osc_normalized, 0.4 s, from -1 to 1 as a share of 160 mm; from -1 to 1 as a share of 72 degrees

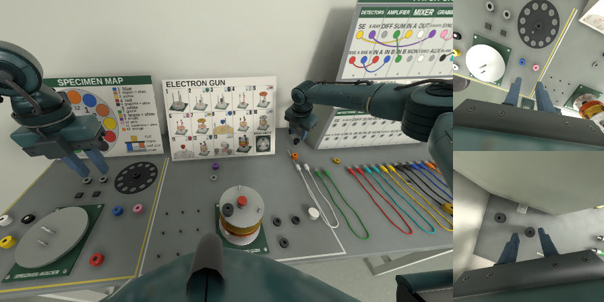R 634 -359 57, 18 -28 -94, -85 -53 0, 40. L 374 271 190, 0 0 -100, 16 -99 0, 29. Base. Camera 112 -7 464, 73 -6 -68, -9 -100 0

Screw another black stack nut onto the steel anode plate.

[-0.006, -0.010, -0.135, 0.000, 0.000, 0.000, 0.28, 0.000, 0.000, 0.000, 0.000, 0.000, 0.000, 0.46, 0.000, 0.000, 0.000]
